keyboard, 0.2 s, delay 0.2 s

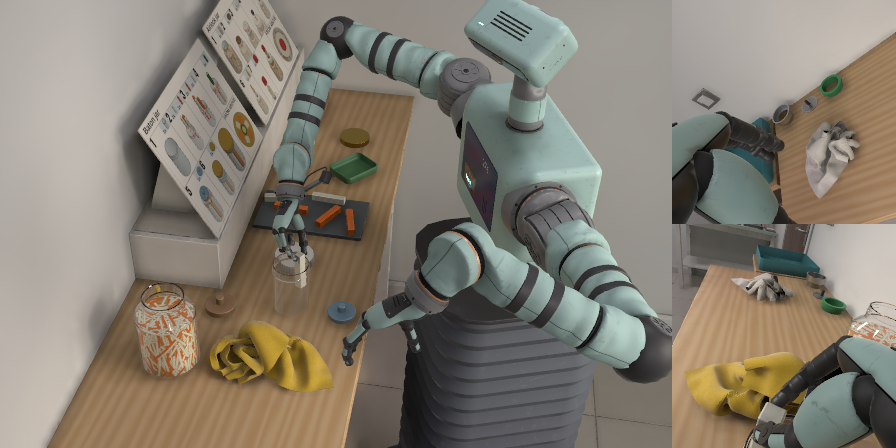R -58 1218 1464, 39 84 -37, -64 -4 -77, 6, tips 13 26 104, 13 53 105, 5 37 61. L 82 949 924, 0 100 0, 98 0 18, 81, tips 13 10 103, 18 -89 104, 3 -90 105. Base. Camera 1383, 1 61 79, 100 -2 0

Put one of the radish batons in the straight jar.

R> a1 f20 x3
